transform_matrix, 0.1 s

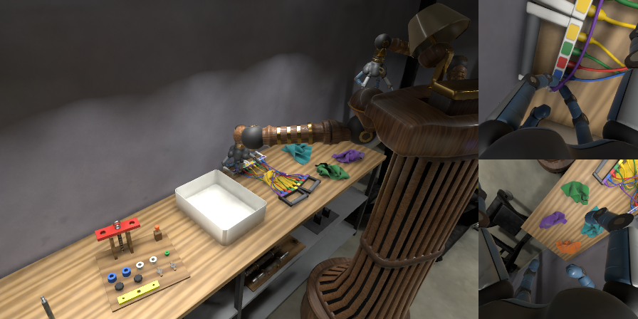R 570 -152 526, 0 0 -100, 88 47 0, 163, tips 0 -148 155, 79 1 179, 0 35 132, -80 0 179. L 657 587 48, 15 -1 -99, 4 -100 2, 163, tips 0 149 155, 12 1 177, 0 -34 132, -17 -1 179. Base. Camera -903 1095 1170, 80 -26 -54, -28 -96 5
right matrix: -0.469 0.883 0.004 0.570 0.883 0.469 -0.001 -0.152 -0.003 0.003 -1.000 0.526; gripper: 0.163; thumb: 0.000 -0.148 0.155; index: 0.079 0.001 0.179; middle: 0.000 0.035 0.132; ring: -0.080 0.000 0.179
left matrix: 0.988 0.035 0.149 0.657 0.037 -0.999 -0.010 0.587 0.148 0.015 -0.989 0.048; gripper: 0.163; thumb: 0.000 0.149 0.155; index: 0.012 0.001 0.177; middle: 0.000 -0.034 0.132; ring: -0.017 -0.001 0.179
base: 0.000 0.000 0.000

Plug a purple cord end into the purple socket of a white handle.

right index: 0.080 0.001 0.179
left matrix: 0.987 0.036 0.155 0.657 0.037 -0.999 -0.006 0.587 0.154 0.012 -0.988 0.046; thumb: 0.000 0.148 0.155; index: 0.000 0.000 0.169; middle: 0.000 -0.034 0.133; ring: -0.007 0.000 0.173
